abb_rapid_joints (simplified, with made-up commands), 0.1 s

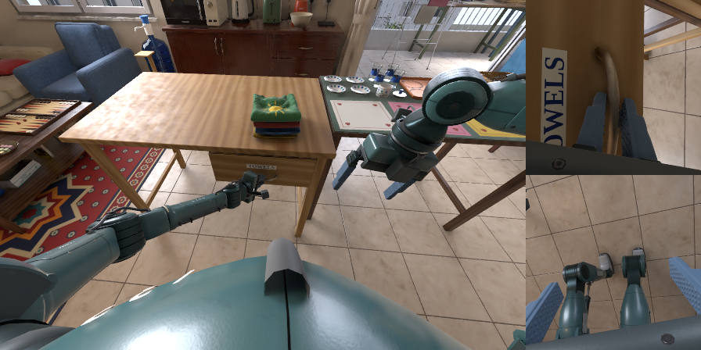R joints 104 58 -100 122 101 -78 62, 381 -187 944, 1 18 -98, 0 -98 -18, 110. L joints 41 19 -73 61 -18 -15 -14, 620 56 668, 78 -40 -47, -43 20 -88, 16. Torso joints 345. Base. Head 5 48. Camera 108 7 1271, 67 6 -74, 9 -100 0
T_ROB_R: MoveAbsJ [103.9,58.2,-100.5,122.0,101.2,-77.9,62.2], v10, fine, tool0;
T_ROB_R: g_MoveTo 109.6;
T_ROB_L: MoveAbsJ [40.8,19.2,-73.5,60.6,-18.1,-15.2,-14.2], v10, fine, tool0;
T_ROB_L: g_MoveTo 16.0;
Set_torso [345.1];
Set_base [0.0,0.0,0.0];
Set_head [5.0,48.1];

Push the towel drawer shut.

T_ROB_L: MoveAbsJ [42.7,18.3,-75.2,58.3,-16.7,-14.5,-15.0], v100, fine, tool0;
T_ROB_L: g_MoveTo 0.2;
Set_base [-0.3,0.1,0.0];
Set_head [4.9,48.0];
